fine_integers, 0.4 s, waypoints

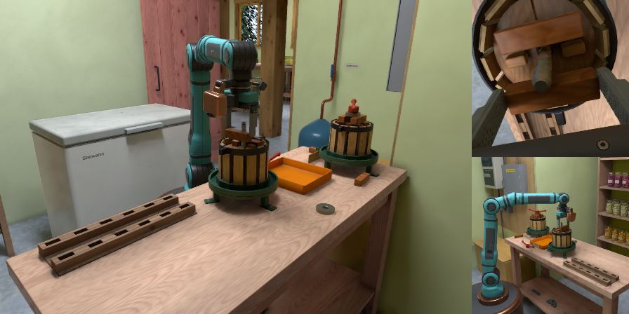R 639 229 246, 0 0 -100, 64 77 0, 93. Base. Camera 1661 273 500, -95 -5 -32, -6 100 0
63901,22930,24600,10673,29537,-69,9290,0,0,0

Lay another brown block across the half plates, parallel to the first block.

63582,22961,23721,10671,29557,-82,8314,-1,-1,1
